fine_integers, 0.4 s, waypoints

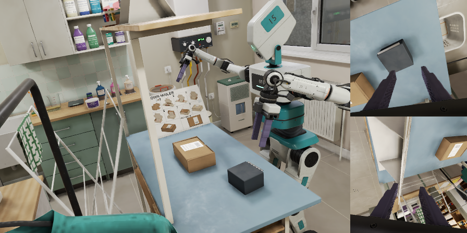R 447 -553 335, 62 41 -67, -4 87 50, 50. L 464 404 243, 26 -5 -97, 18 98 0, 60. Base. Camera 1043 1246 773, -26 -90 -36, -93 33 -15
44656,-55276,33458,1734,23873,6523,4988,46354,40373,24294,2656,28659,-340,6034,0,0,0

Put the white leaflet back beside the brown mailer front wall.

44544,-57994,33258,1729,23901,6424,4988,46331,40295,24233,2808,28663,-244,6034,-82,0,0
